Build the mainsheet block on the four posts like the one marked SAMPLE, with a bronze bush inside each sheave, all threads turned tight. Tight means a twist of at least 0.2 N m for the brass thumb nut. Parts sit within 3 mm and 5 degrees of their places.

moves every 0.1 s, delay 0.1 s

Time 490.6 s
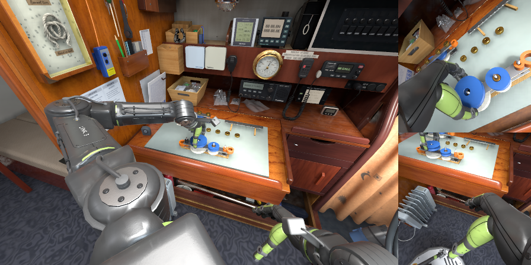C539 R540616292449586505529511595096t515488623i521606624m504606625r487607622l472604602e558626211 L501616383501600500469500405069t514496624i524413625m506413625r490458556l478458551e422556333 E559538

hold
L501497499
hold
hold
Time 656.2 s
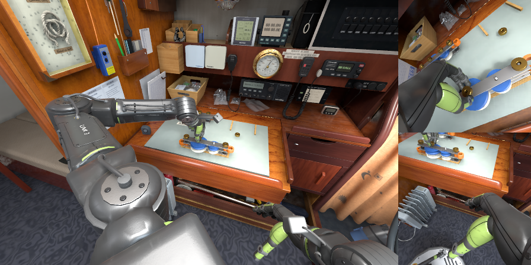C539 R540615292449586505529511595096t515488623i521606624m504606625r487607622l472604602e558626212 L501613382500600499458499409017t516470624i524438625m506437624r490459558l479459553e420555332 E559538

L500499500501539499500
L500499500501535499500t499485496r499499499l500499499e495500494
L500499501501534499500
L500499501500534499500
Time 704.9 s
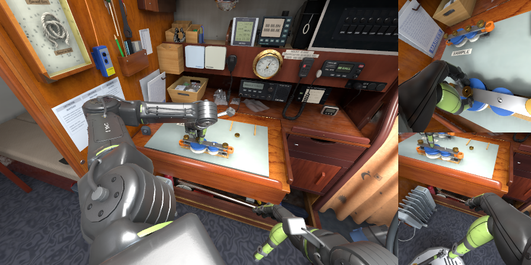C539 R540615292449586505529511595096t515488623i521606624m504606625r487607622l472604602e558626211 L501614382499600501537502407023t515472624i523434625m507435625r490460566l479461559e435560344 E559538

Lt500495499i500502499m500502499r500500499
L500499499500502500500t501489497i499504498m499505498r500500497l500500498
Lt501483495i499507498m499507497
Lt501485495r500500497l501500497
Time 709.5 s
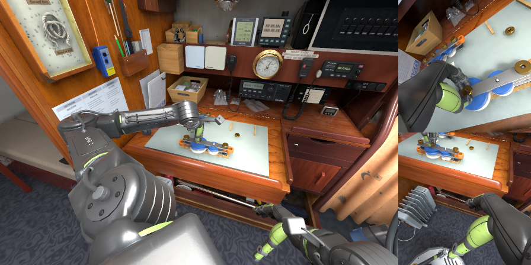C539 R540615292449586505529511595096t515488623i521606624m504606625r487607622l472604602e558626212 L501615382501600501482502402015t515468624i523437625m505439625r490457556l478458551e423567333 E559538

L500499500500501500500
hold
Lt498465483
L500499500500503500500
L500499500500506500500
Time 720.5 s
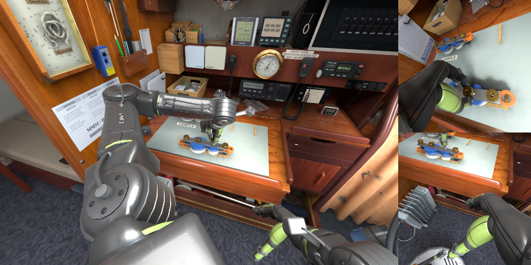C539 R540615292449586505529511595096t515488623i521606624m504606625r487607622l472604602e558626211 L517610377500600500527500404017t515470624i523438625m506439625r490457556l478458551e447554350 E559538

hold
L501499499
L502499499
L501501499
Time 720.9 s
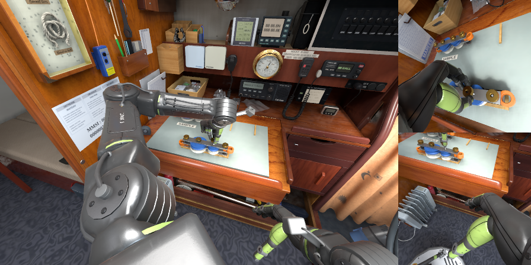C539 R540615292449586505529511595096t515488623i521606624m504606625r487607622l472604602e558626211 L517610377500600500528500404017t515470624i523438625m506439625r490457556l478458551e448554351 E559538

L500502499
L500503499
L500503499
L500503499
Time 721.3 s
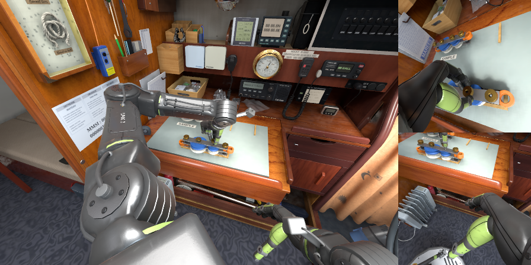C539 R540615292449586505529511595096t515488623i521606624m504606625r487607622l472604602e558626211 L517612377500600500528500404017t515470624i523438625m506439625r490457556l478458551e448554351 E559538

L500503499
L500503499t500489497m500506497
L500502499
L500499499
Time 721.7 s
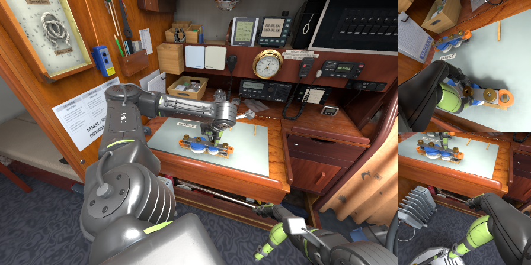C539 R540615292449586505529511595096t515488623i521606624m504606625r487607622l472604602e558626212 L517613377500600500528500404017t515471624i523438625m506439625r490457556l478458551e448554351 E559538

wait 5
Lm500505498
Lt500494498i500503499m500502499
Lt500501500i500499500m500499500
Lt500502500i500497500m500498500
Lt500504500i500495500m500496500
Lt500505500i500494500m500492500r500502502l500501502
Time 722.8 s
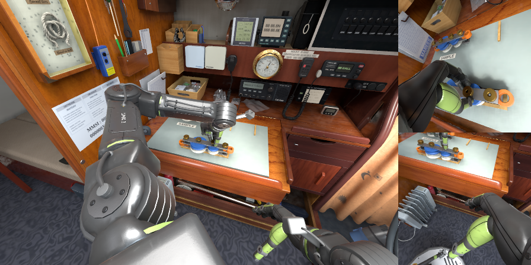C539 R540615292449586505529511595096t515488623i521606624m504606625r487607622l472604602e558626211 L517613377500600500528500404021t515473624i523436625m506437625r490457556l478458551e448554351 E559538

Lr500501504l501502503
Lt500501500r500502507l501502506
Lt500498500i500501500m500500501l501502507
Lt500494500i500504500m500504500r500501507
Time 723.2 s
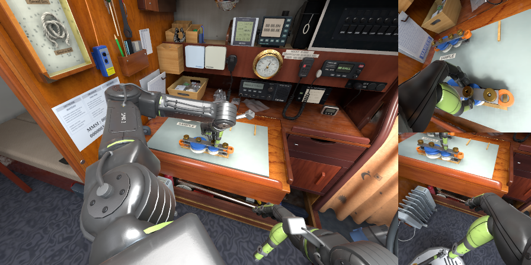C539 R540615292449586505529511595096t515488623i521606624m504606625r487607622l472604602e558626211 L517613377500600500528500404031t515477624i523431625m506430625r490459561l479460555e448554351 E559538

Lt500495500
Lt500496500i500504500m500505500
Lt500501500i500499500m501500500
Lt500496499i500501499m500501499r500500499
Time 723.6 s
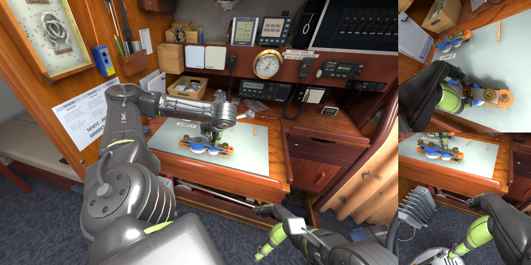C539 R540615292449586505529511595096t515488623i521606624m504606625r487607622l472604602e558626211 L517613377500600500528500404023t515473624i523435625m507434625r490459566l479461559e448554351 E559538

Lt501490497i500504499m500503498r500500497l500500498
Lt501483495i499508498m499508497l501500497
Lr500500497
Lt501485496r500500497l501499497
Li499506499m500504499
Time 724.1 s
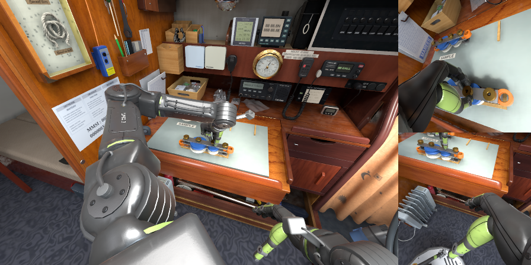C539 R540615292449586505529511595096t515488623i521606624m504606625r487607622l472604602e558626211 L517613377500600500528500404017t515470624i523437625m506438624r491460563l479461557e448554351 E559538

L499498500500510500500r500500497l500500498
L499499500500526500500r499500497l500500498
L499499500500540500500i499506498l500500498
L499499500500547500500r500499497l500499498
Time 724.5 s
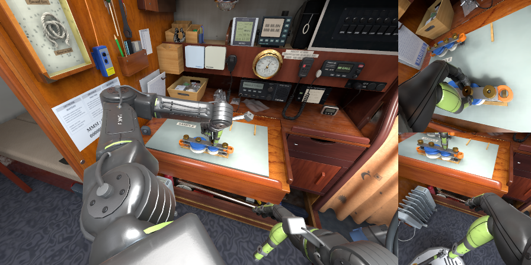C539 R540615292449586505529511595096t515488623i521606624m504606625r487607622l472604602e558626212 L517613377500600500503500400017t515470624i523437625m506438624r490460559l479460554e439557347 E559538

L500499500501549500500
L500499500501547499500e472514478
L500499500500543499500r499499499l500499499
L501499500500540499500
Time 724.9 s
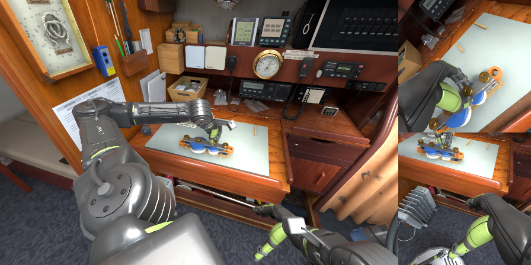C539 R540615292449586505529511595096t515488623i521606624m504606625r487607622l472604602e558626212 L518613377500600500439500421017t516470624i523437625m506438624r490459557l479460552e428562338 E559538

L501499500501538499500
L501498500501536499500r500499499l500499499e501502500
L502498500500536500500
L502499500500537500500
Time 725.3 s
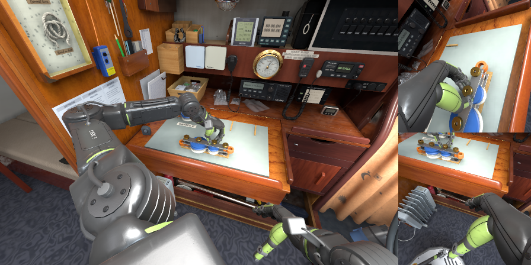C539 R540615292449586505529511595096t515488623i521606624m504606625r487607622l472604602e558626212 L518613377500600501407500464017t516469624i523437625m506438624r490458556l478458551e427562338 E559538

L502499500500539499500
L502499499500542500500
L501499499500546500500
L501499499500550500500t499486496i499507498
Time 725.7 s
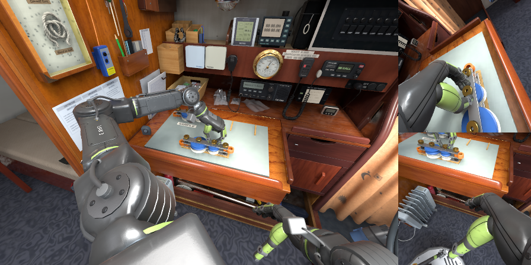C539 R540615292449586506529511595096t515488623i521606624m504606625r487607622l472604602e559626211 L518613378500600501402500522017t516469624i523437625m506438624r490457556l478458551e436559344 E559538

L501499499500555500500
L501499499500558500500e554481522
L502499498499555500500
L501498498500547501500
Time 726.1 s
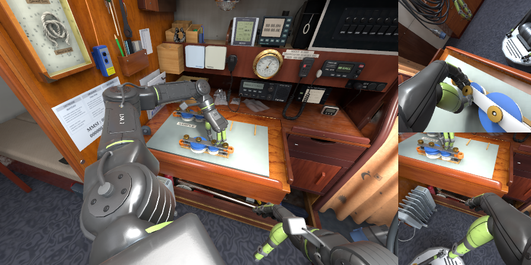C539 R540615292449586506529511595096t515488623i521606624m504606625r487607622l472604602e558626211 L518613377501600501448500585017t515469624i523436625m506437624r490457556l478458551e455552353 E559538

L501498498500522501500t500494498i500503499m500502499
L501498498500488500500t500501500i500499500m500499500
L500498498500461500500t500502500i500498500m500497500
L499498499500448500500t500504500i499496500m500495500
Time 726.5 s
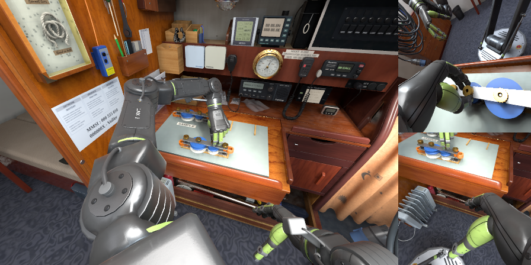C539 R540615291449586505529511595096t515488623i521606624m504606625r487607622l472604602e558626211 L518613377501600501459500591020t515471624i524435625m506437624r490457556l478458551e453553352 E559538

L499498499500444500500
L499498498500445500500i500498500
L499498498500449500500t500502500i500498500r500502503l500501501e460518475
L500499498500453499500m500498501r500502506l501502505
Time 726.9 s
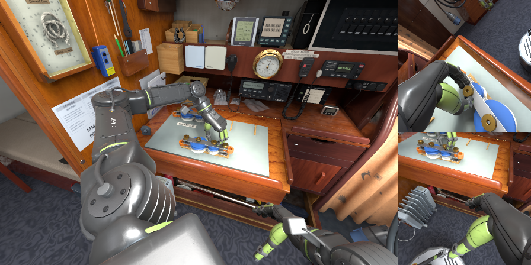C539 R540615292449586505529511595096t515488623i521606624m504606625r487607622l472604602e558626211 L518613377500600501406499534027t515474624i523432625m506432624r490458556l478458551e434560343 E559538

L501499498500457499500i501498500r500502506l500502504
L500499499500460500500t500501500r500500503l501502506e483507486
L500498499500463500500r500500502
L501499499500464500500r500500502l501501504
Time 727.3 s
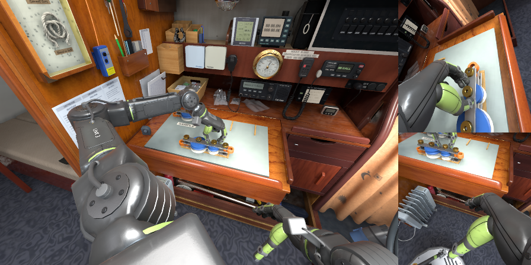C539 R540615292449586506529511595096t515488623i521606624m504606625r487607622l472604602e558626211 L518613377500600501406500466030t515475624i524430625m506431625r490460562l479461557e427563337 E559538

L500500499500464500500r500500502
L500499499500463500500r500500502e502499502
L501499499500461500500r500500502
L501499500500459500500m500501500
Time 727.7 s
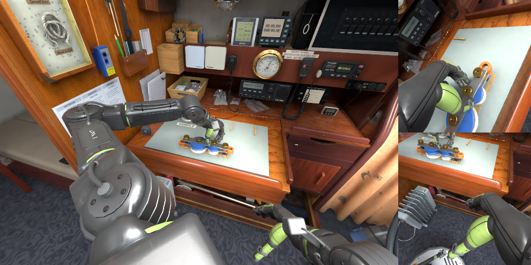C539 R540615292449586505529511595096t515488623i521606624m504606625r487607622l472604602e558626211 L517613377500600500431500427030t515476624i524430625m506431625r490460565l479461559e428562338 E559538

L501499500500455500500t500496500i500504500m500504500
L501499500500451500500
L501499499500452500500m500504500
L501499499500456501500t500497500i500504500m500504500
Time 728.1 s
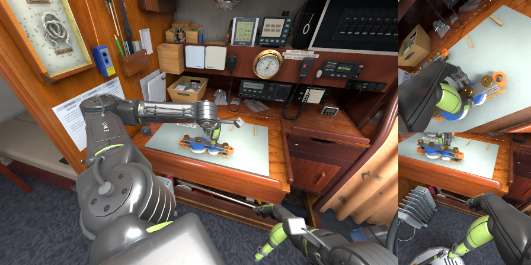C539 R540615292449586505529511595096t515488623i521606624m504606625r487607622l472604602e558626211 L518613377501600500492500400024t515472624i524433625m506434625r490460566l479461560e441557347 E559538

L501499499500469501500
L500499499500486501500t500500501i500503500
L499499499500496500500t500496499i499500500m500502499
Lt501492498i499502499m500504498r500500497l501500497
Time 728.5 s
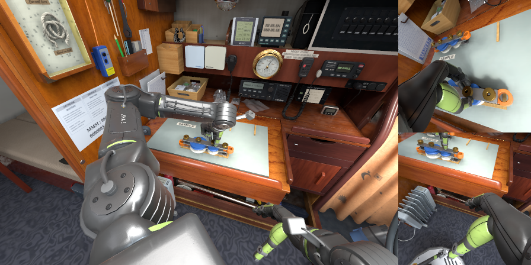C539 R540615292449586505529511595096t515488623i521606624m504606625r487607622l472604602e558626211 L518613377500600501528500404021t515472624i524437625m506436625r490460566l479461560e448555351 E559538

Lt501489497i499503499m500504498
L500499499500511500500m500504498r500500497
L500499499500527500500t501489497i499505499m500506498r500500497l501500497
L499499499500540500500
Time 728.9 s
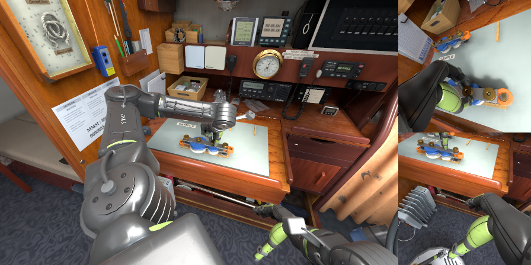C539 R540615292449586505529511595096t515488623i521606624m504606625r487607622l472604602e558626211 L518613377500600500517500401018t515470624i523437625m506437624r490460563l479461557e443556349 E559538

L500499499500547500500t500489497r500500497e460515476
L500499499500548500500t500487496i500506498r500500497l500500498
L500499499500546500500t500486496i499507498m500507498l500500498e471514478
L500499499500543500500t500485496r500499498l500499498
